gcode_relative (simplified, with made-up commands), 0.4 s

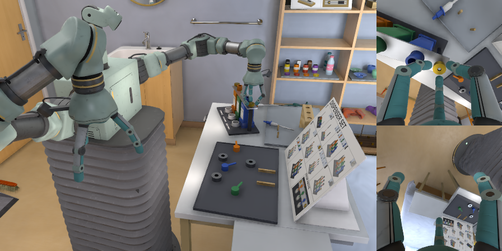R 278 -418 1175, 0 0 -100, 0 100 0, 142, tips 0 -82 147, 71 41 147, -71 41 147. L 513 429 965, 0 0 -100, 97 -26 0, 33, tips 0 24 147, 22 -12 146, -21 -12 147. Base. Camera 634 -894 1537, -27 84 -47, 95 30 -2

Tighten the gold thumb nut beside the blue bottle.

T2 G91 G1 X0.2 Y0.4 Z0.0 A0.0 B0.1 C48.1 S32.9
